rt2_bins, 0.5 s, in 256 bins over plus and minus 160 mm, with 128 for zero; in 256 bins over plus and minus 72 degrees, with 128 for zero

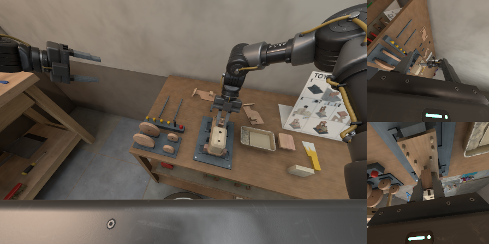R 471 -174 902, -48 14 -87, -26 -96 -1, 22. L 558 317 1122, 43 -75 -51, 25 -44 86, 71. Base. Head 0 55. Camera 122 0 1412, 57 0 -82, 0 -100 0

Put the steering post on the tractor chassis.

0 128 128 119 128 128 128 230 128 128 128 128 128 128 91 128 128 128 128 128
